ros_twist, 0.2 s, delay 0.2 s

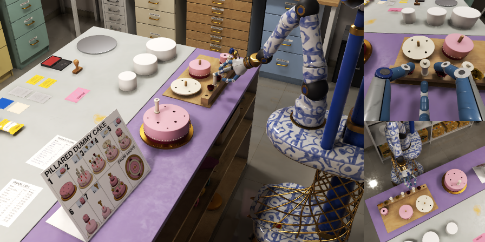R 537 -94 125, 82 9 -57, -19 -89 -41, 46, tips 0 -31 147, 27 16 147, -27 16 146. Base. Camera -163 1659 1245, 37 -71 -60, -88 -47 0

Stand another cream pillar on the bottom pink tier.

twist: {linear: {x: 0.036, y: 0.001, z: -0.040}, angular: {x: 0.00, y: 0.00, z: 0.00}}
gripper: {position: 0.045}
thumb: {thumb_x: 0.000, thumb_y: 0.000, thumb_z: 0.000}
index: {index_x: 0.000, index_y: 0.000, index_z: 0.000}
middle: {middle_x: 0.000, middle_y: 0.000, middle_z: 0.000}
cmd_vel: {linear: {x: 0.000, y: 0.000}, angular: {z: 0.00}}
